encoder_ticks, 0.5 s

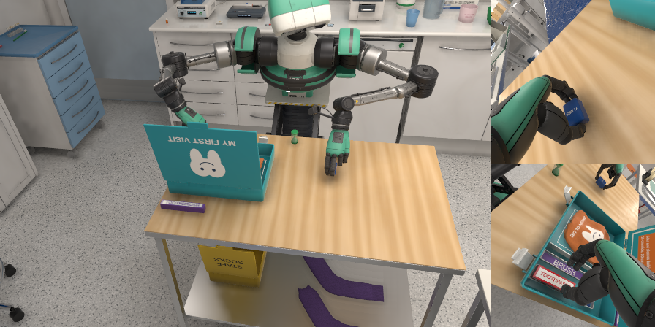R joints 95 68 -69 90 110 -90 -63, 516 -323 908, 0 -18 -98, 5 98 -18, 34, tips 15 23 124, 24 71 125, 7 72 126, -10 40 66, -21 39 60. L joints 91 62 -83 123 52 -71 61, 525 173 833, -1 1 -100, -100 9 1, 42, tips 15 -18 124, 23 -75 125, 6 -75 125, -10 -41 57, -22 -41 52. Torso joints 156. Base. Camera 1669 159 1739, -76 -20 -62, -20 98 -6
3128,2817,1258,3072,3303,1023,1330,34,15,23,124,24,71,125,7,72,126,-10,40,66,-21,39,60,3089,2758,1109,3451,2636,1244,2742,42,15,-18,124,23,-75,125,6,-75,125,-10,-41,57,-22,-41,52,156,0,0,2048

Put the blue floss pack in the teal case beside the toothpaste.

3128,2817,1258,3072,3303,1023,1330,34,15,23,124,24,72,125,7,72,126,-10,40,66,-21,40,59,3103,2758,1124,3452,2660,1227,2732,27,16,-27,123,23,-71,125,6,-72,124,-11,-43,56,-21,-41,52,156,0,0,2048
